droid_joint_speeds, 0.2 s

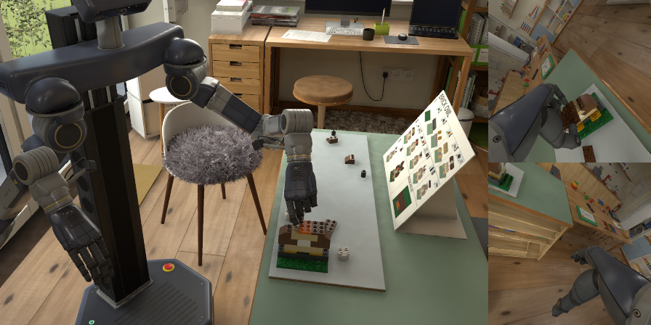R joints 99 47 -62 135 60 -100 11, 335 -329 895, 0 0 -100, 100 1 0, 96, tips 15 -12 123, 21 106 124, 4 106 125, -13 107 122, -28 104 102. L joints 28 60 -51 84 57 -82 -28, 578 104 882, 16 11 -98, -50 87 1, 27, tips 16 -18 107, 16 -75 108, 6 -45 63, -10 -43 55, -22 -42 51. Torso joints 472. Base. Camera 1083 -692 1601, -56 65 -51, 76 65 0

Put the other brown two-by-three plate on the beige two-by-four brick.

[0.00, 0.00, 0.00, 0.00, 0.00, 0.00, 0.00, 0.00, 0.000, 0.000, 0.000, 0.000, 0.000, 0.000, 0.000, 0.000, 0.000, 0.000, 0.000, 0.000, 0.000, 0.000, 0.000, -0.13, -0.09, -0.07, 0.09, -0.18, 0.07, 0.26, 0.88, 0.000, 0.000, 0.000, 0.000, 0.000, 0.000, 0.000, 0.000, 0.000, 0.000, 0.000, 0.000, 0.000, 0.000, 0.000, -0.001, 0.000, 0.000, 0.00]
